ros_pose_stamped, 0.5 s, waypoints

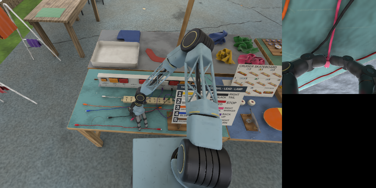R 457 246 866, -25 22 -94, -77 -64 6, 5, tips 0 -18 157, 30 116 163, 0 11 159, -30 101 174. Base. Head -2 57. Camera 12 202 1909, 55 -2 -84, -3 -100 0
pose: {position: {x: 0.4567, y: 0.2461, z: 0.8655}, orientation: {x: -0.890, y: 0.424, z: 0.162, w: 0.045}}
gripper: {position: 0.0054}
thumb: {thumb_x: 0.0000, thumb_y: -0.0177, thumb_z: 0.1566}
index: {index_x: 0.0303, index_y: 0.1163, index_z: 0.1634}
middle: {middle_x: 0.0000, middle_y: 0.0110, middle_z: 0.1593}
ring: {ring_x: -0.0303, ring_y: 0.1015, ring_z: 0.1737}
base: {forward: 0.0000, left: 0.0000, turn_left: 0.000}
head: {pan: -0.027, tilt: 0.988}

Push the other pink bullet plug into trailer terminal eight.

pose: {position: {x: 0.4577, y: 0.1883, z: 0.9653}, orientation: {x: -0.911, y: 0.411, z: 0.007, w: -0.023}}
gripper: {position: 0.0000}
thumb: {thumb_x: 0.0000, thumb_y: -0.0103, thumb_z: 0.1537}
index: {index_x: 0.0303, index_y: 0.1018, index_z: 0.1723}
middle: {middle_x: 0.0000, middle_y: -0.0021, middle_z: 0.1529}
ring: {ring_x: -0.0303, ring_y: 0.0991, ring_z: 0.1751}
head: {pan: -0.029, tilt: 0.987}
